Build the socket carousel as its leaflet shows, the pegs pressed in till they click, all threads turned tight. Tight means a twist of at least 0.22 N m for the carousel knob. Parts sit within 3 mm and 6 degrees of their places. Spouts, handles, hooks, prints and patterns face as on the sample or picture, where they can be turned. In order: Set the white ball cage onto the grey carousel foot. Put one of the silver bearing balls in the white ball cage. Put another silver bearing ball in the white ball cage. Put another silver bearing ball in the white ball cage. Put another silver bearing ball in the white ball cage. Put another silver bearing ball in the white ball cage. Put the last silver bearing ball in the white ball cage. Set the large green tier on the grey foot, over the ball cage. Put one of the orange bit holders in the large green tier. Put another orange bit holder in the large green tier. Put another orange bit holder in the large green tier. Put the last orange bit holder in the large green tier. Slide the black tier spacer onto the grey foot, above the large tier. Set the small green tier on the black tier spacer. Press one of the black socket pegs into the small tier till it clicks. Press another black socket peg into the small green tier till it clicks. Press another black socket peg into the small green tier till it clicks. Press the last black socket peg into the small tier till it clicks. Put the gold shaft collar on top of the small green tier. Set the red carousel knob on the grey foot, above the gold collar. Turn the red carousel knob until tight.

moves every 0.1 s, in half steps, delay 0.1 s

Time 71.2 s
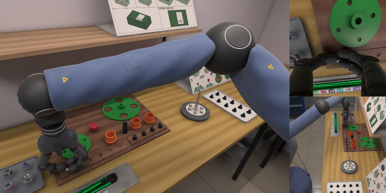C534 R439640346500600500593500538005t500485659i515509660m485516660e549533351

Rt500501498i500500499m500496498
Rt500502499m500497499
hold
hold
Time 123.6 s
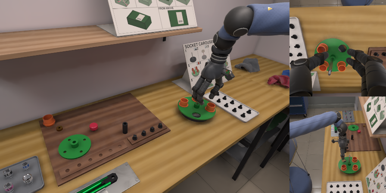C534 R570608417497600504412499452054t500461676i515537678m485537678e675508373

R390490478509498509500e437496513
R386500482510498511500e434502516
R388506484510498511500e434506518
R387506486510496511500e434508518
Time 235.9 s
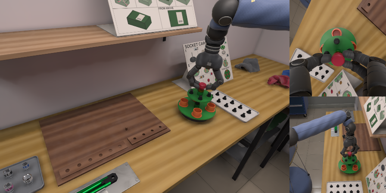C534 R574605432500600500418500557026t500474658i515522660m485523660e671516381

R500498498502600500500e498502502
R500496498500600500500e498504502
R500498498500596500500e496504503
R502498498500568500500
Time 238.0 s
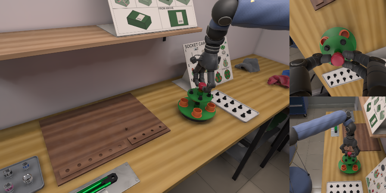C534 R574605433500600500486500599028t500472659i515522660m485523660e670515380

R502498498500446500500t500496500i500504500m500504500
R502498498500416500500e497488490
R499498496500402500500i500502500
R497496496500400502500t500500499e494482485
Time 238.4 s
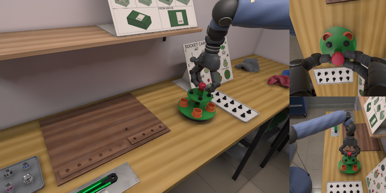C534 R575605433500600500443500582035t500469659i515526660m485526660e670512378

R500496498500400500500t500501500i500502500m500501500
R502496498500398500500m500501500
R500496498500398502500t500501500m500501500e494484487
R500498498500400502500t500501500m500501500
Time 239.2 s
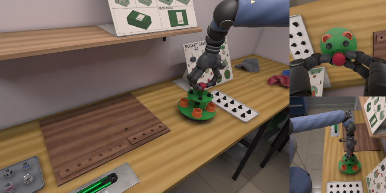C534 R575605433500600500412500452036t500470659i515528661m485528660e666503370

R498496498500398502500e485478480
R500496498500398500500
R500496498500398500500
R497496496500398502500
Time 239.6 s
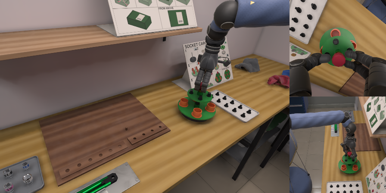C534 R574605433500600500470500405036t500470659i515528661m485528660e663498365

R500498498500404502500e493492493
R500496498500406502500e496500501
R497496496500406500500e497504505
R497498496500404500500e497504505
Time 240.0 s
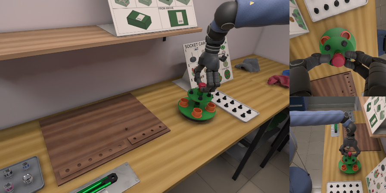C534 R574605433499600499539500408036t500470659i515528661m485528660e662497364

R497498496500404500500e499504504
R499496496500404502500e501504504
R499496496500404502500e501504504
R499496496500404500500e499504504
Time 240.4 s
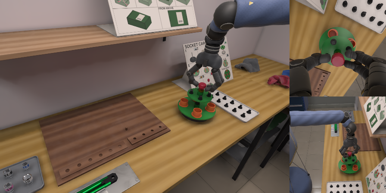C534 R574605433500600499590500456036t500470659i515528661m485528660e662497363

R497498496500404500500e497504507
R497498496500404500500e499502504
R499496496500404502500e499502504
R501496496500406502500e501504504
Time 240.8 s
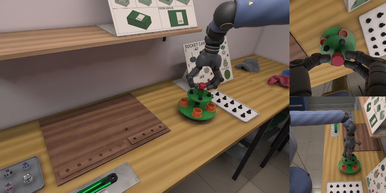C534 R574605433500600500597500524036t500470659i515528661m485528660e661496363

R502496498500404500500e499504504
R500498498500412500500e497504507
R497498496500442500500
hold
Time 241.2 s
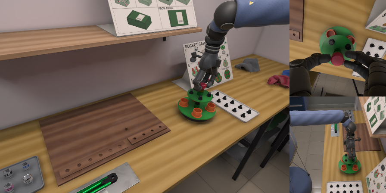C534 R574605433500600500562500578036t500470659i515528661m485528660e661496363

hold
R500496498
hold
hold
hold
R500496498
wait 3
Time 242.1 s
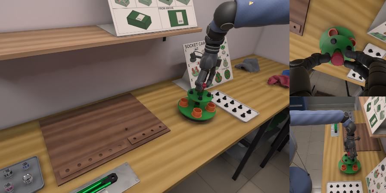C534 R574605433500600500559500581036t500470659i515528661m485528660e661496363

R498496498500502500500t500506500i500494500m500495500e504514514
R498496498500504500500e509518519
R500498498500506500500t500500499m500495500e506514515
R500498498500508500500t500498500i500494500m500495500
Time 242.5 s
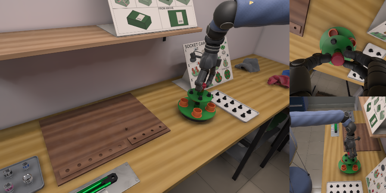C534 R574605433500600500561500579029t500472659i515523661m485524660e663498365

R500498498500514500500i500499499m500495500
R500498498500526500500m500499500
R498498498500558500500t500504499i500498499m500499499
R498498498500588498500t500506497i500496498m500498498
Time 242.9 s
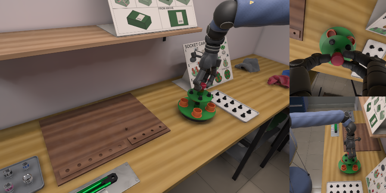C534 R574605433500600499578500562029t500470659i515522660m485522660e664500367

R498498498502598498500t500507497i500495498m500496498
R498498498502600498500t500507497i500495498m500495498e510526525
R498496498500602500500t500507497i500495498m500494497
R498496500500600500500
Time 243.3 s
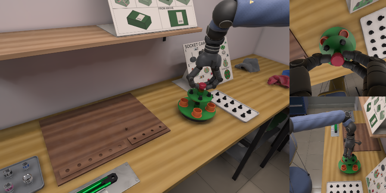C534 R574605433500600499600500494027t500472658i515521660m485522660e667506372

R500496500500600500500t500508497i500493498m500493497e507524521
R498496500500598498500
R498496500500598498500
R498496500502600500500
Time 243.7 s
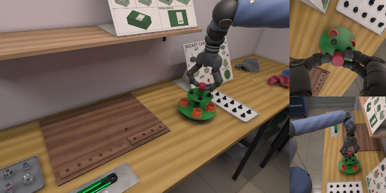C534 R574605433500600499570500429026t500473658i515521660m485522660e669510376

R500496500502600500500e507522517
R500498500500600498500
R498498500500600498500
R500496500500602500500e505520518
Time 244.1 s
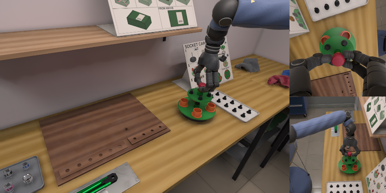C534 R574605433500600500504500400026t500474658i515521660m485523660e670515380

R500498500500598500500
R500498500500598500500e502514512
R500496500500596500500e501508506
R500496500502596500500e499506504
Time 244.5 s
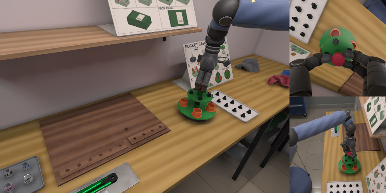C534 R574605433499600500438500422026t500474658i515522660m485523660e671517381

R500498500502596498500e497504505
R500498500500596498500e496502503
R500498500500594500500e498502502
R500496500500594500500e498502502
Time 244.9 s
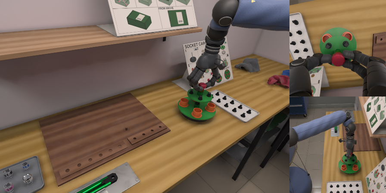C534 R574605433500600500402500480026t500474658i515521660m485522660e671517381

R500496500500596500500e498502502
R500498500500596500500e496502503
R500498500500596498500e496502503
R500498500500596498500e496502503
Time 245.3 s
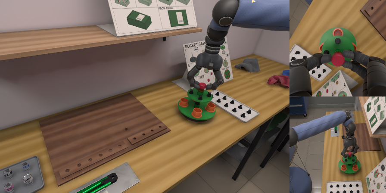C534 R574605433500600500412500548026t500473659i515521660m485522660e671517381

R500498500500596500500e498504502
R502498500500596500500e500504502
R502496498500596500500e499504504
R500498498500590498500e497502505
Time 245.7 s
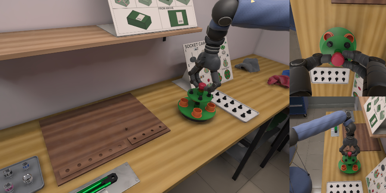C534 R574605433500600500464500593026t500473659i515521660m485522660e671517381

R502498498500558500500
hold
hold
hold
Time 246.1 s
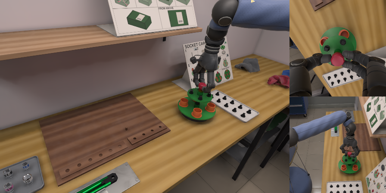C534 R574606433500600500489500599026t500473659i515521660m485522660e671517381

R500496498500500500500
hold
hold
hold
R500496498500500500500
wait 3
R500498498500496500500t500505498i500496499m500495499e498496498
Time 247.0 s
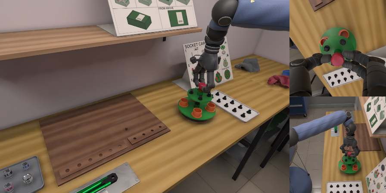C534 R574606433500600500490500600026t500473659i515521660m485522660e671517381

R502498498500492500500t500502500i500499500m500498500e495488493
R502496498500486500500t500499500i500501500m500501500
R502498498500474500500t500498500i500502500m500502500
R502498498500444500500t500497499i500503499m500504499
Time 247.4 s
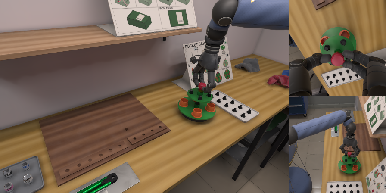C534 R574605433500600500480500598029t500471659i515522661m485523660e670515380

R502498498500414500500t500496500i500504500m500505500e494486489
R500498498500402500500t500497500
R499496496500398500500t500499500i500502500m500502500e494482485
R500496498500398502500t500501500i500503500m500501500
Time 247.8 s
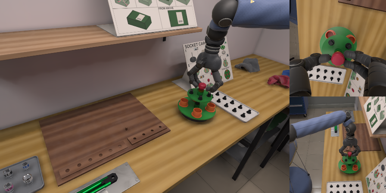C534 R575606433500600500423500564037t500468659i515526660m485527660e669511377

R500496498500398502500t500502500m500501500e494484487
R500496498500398500500
R500496498500398500500e489480483
R498498498500398500500t500501500
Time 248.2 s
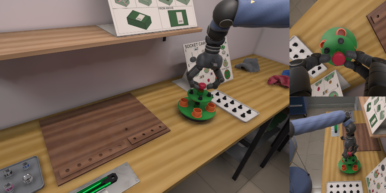C534 R575606433500600500400500494037t500469659i515528660m485528660e668507373

R500498498500400502500e491480483
R500496498500400502500
R500496498500400502500
R498496498500400500500e483480480
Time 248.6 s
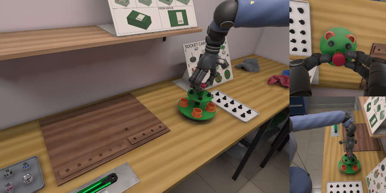C534 R574605433499600500430500428036t500470659i515529660m485528660e666502369

R500498498500398500500
R497496496500398500500
R500496498500402502500
R500496498500404502500e495494495
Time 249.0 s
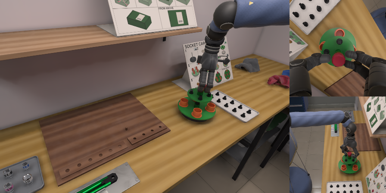C534 R574606433500600499497499400036t500470659i515529660m485528660e662497364

R500498498500404502500e498500502
R497498496500404502500e499504504
R497496496500402500500e497504505
R497496496502404500500e497504505
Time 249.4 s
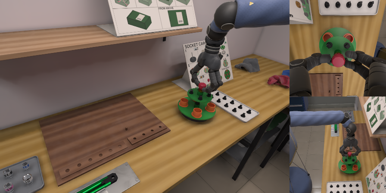C534 R574606433500600499563500422036t500470659i515529660m485528660e662497364

R497496496500402502500e499504506
R499498496500402502500e499504506
R499498496500404500500e497504505
R499496496500404500500e497504505
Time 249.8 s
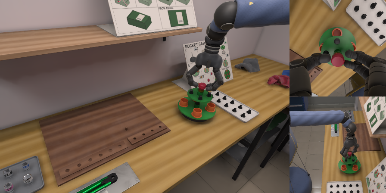C534 R574606433500600500599500483036t500470659i515529660m485528660e662497364

R499496496500404500500e499504504
R499496496500402502500e499502504
R499498496500402502500e499504504
R499496496500404500500e499504506
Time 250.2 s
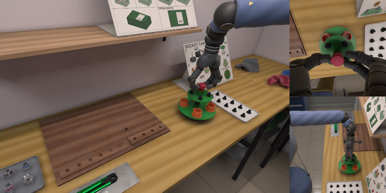C534 R574606433500600500586500552036t500470659i515529660m485528660e662496363

R500496498500408500500e497504507
R500496498500440500500
R500498498500476500500
hold
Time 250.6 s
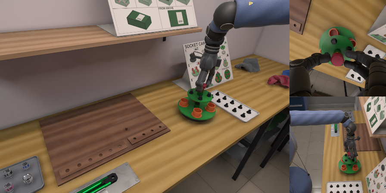C534 R574605433500600500554500584036t500470659i515529660m485528660e661496363

hold
R499498496500504500500i500496500m500497500e506514513
Ri500495500m500495500e509518519
R500498498500506500500i500495500
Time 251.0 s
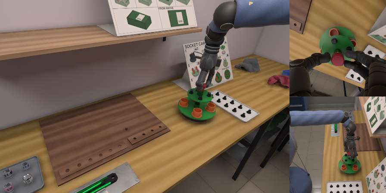C534 R574606433500600500555500583034t500470659i515526660m485526660e662498365

R500496498500508500500i500495500m500495500
R497496496500516500500i500495500m500495500
R498496498500526500500i500495500m500495500
R498498498500556500500t500501500i500499500m500499500
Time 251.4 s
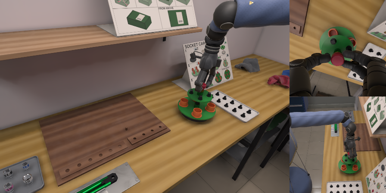C534 R574605433500600500565500576029t500470659i515521661m485522660e663499366

R500498498500584500500t500504498i500498498m500498498
R497498496502598498500t500507497i500496497m500496497
R498498498502602498500t500508497i500494497m500494497e508526527
R498496498500602498500i500495498
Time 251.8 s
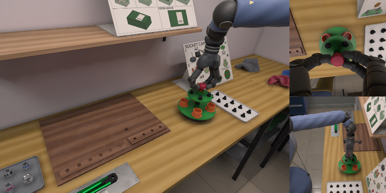C534 R574606433500600500598500520027t500472658i515521660m485522660e666504371

R500496498500602500500t500507498i500494498m500493498
R498496500500602500500e509528523
R498496500500600500500t500507497m500492497
R498496500500600498500i500493497
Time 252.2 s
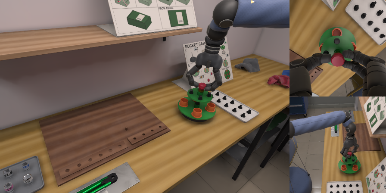C534 R574606433499600499586500448026t500473658i515521660m485522660e669509375

R498498500500602498500e503522520
R498498500502602498500
R500496500502600498500
R500496500500602500500e505522518
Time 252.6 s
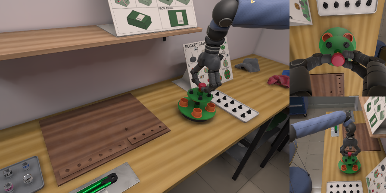C534 R574606433500600500528500404026t500473658i515521660m485522660e670514379

R500496500500602500500
R500496500500600500500
R500496502500600500500e500518514
R500496502500598498500e497508507
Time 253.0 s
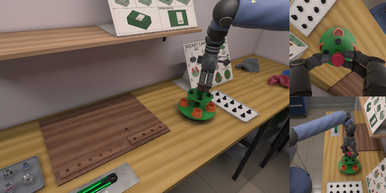C534 R574606433499600500456500410026t500474658i515521660m485522660e672517381

R500496500500598498500e497504505
R500496500500596500500e498502502
R500496500500596500500e498502502
R500496500500598498500e496502503
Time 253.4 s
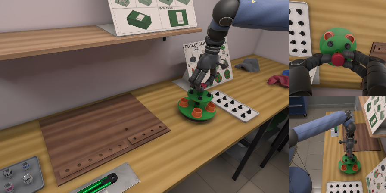C534 R574606433499600500408500460026t500474658i515521660m485522660e672517381

R500496500500598498500e496502503
R500496500500598500500e498502502
R502496500500596500500e498502502
R502496500500596498500e496502503
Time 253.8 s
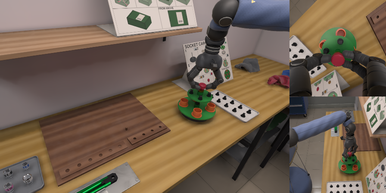C534 R574606433500600500405500530026t500473658i515521660m485522660e671517381

R502498500500596498500e496502503
R502496500500598500500e498502502
R502496498500598500500e498502502
R502496498500596500500e498504502
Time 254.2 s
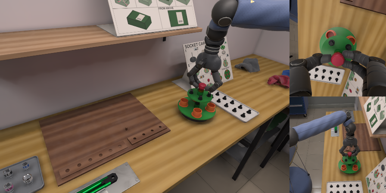C534 R574606433500600500447500585026t500473658i515521660m485521660e671517381

R502496498500592500500e498504502
R502496498500562500500
hold
hold
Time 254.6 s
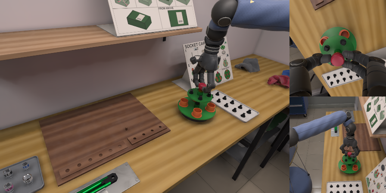C534 R574606433500600500489500599026t500473658i515521660m485521660e671517381

hold
R499496496500500500500
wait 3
R499496496500500500500
hold
hold
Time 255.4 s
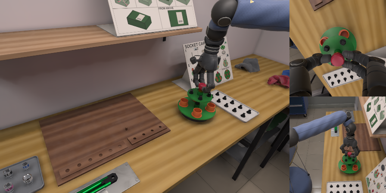C534 R574606433500600500490500600026t500473658i515521660m485521660e670517381

hold
R500496498500496500500t500505498i500495498m500494498e498496498
R502496498500492500500t500502499i500498499m500498499e497490492
R502496498500486500500t500499500i500501500m500501500e499492494
R502496498500476500500t500498500i500502500m500502500
R502498498500446500500t500497500i500503500m500503500
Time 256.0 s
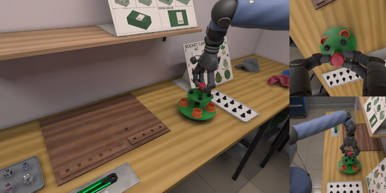C534 R574606433500600500482500598028t500471658i515522660m485522660e670515380

R502498498500418500500t500496500i500504500m500504500e497490490
R500498498500402502500m500504500
R497496496500400502500t500499500i500502500e496484486
R500496498500402500500t500501500i500503500m500502500
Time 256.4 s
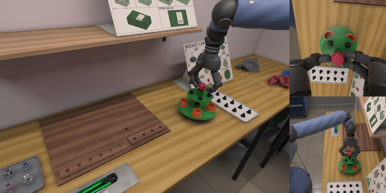C534 R574606433500600500430500571036t500468658i515526660m485526660e670512377

R500496498500402500500t500502500m500502500e492482485
R502498498500402500500
R500496498500400502500e494482485
R498496498500400502500t500501500
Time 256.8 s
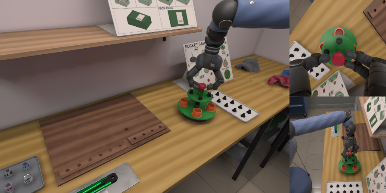C534 R575606433500600500400500508037t500469658i515528661m485528660e668507373

R500496498500400500500e489480483
R500498498500398500500
R500498498500396500500e487478482
R500496498500396502500
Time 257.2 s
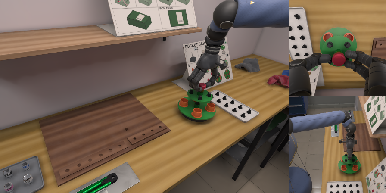C534 R575606433500600500422500438036t500470658i515529661m485528660e665502369

R498494498500396502500e485478478
R500498498500398500500
R498496498500398500500
R497496496500400502500e493492495
